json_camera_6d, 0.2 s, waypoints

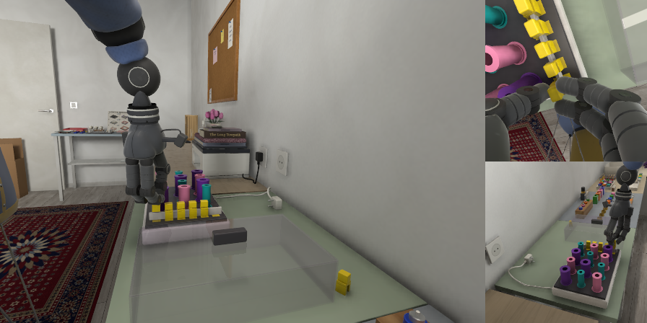R -202 85 580, -2 94 34, -13 33 -93, 6, tips 0 -32 176, 15 -3 167, -15 -4 167. Base. Camera 301, 4 -98 -18
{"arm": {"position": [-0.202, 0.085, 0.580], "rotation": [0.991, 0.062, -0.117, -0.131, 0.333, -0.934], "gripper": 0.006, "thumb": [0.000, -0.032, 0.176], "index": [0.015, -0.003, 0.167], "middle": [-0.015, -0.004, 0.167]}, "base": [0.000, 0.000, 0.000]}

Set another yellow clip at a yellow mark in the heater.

{"arm": {"position": [-0.203, 0.096, 0.581], "rotation": [0.991, 0.056, -0.118, -0.130, 0.335, -0.933], "gripper": 0.000, "thumb": [0.000, -0.027, 0.175], "index": [0.015, -0.009, 0.164], "middle": [-0.015, -0.004, 0.168]}, "base": [0.000, 0.000, 0.000]}
